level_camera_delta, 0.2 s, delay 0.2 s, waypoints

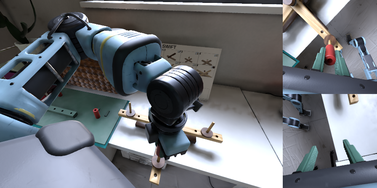R 415 329 88, -34 93 11, 31 0 95, 62. L 56 336 150, 0 100 -1, 28 -1 -96, 22. Base. Head 39 41. Camera 510, 0 66 75, 100 0 0

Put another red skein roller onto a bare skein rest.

R499501499500499500500 L500503500500500500479 B500500500
